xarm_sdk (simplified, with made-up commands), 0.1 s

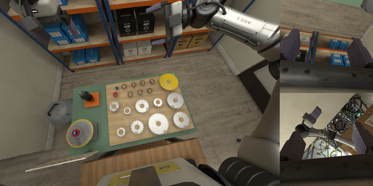R 565 -129 438, 14 95 -28, -62 -14 -77, 94. L 590 214 443, 0 0 -100, 0 100 0, 94. Base. Camera 215 -11 685, 35 -7 -93, -19 -98 0
right.set_servo_cartesian([565.5, -128.6, 438.3, -109.8, 34.9, -19.9])
right.set_gripper_position(850)
left.set_servo_cartesian([589.6, 213.6, 442.7, 180.0, 0.0, -180.0])
left.set_gripper_position(850)
base.move(0.0, 0.0, 0.0)

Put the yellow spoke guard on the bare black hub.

right.set_servo_cartesian([609.8, -141.2, 435.0, -98.1, 51.3, -28.1])
left.set_servo_cartesian([589.6, 213.6, 443.0, 180.0, 0.0, -180.0])
base.move(0.0, 0.2, 0.0)
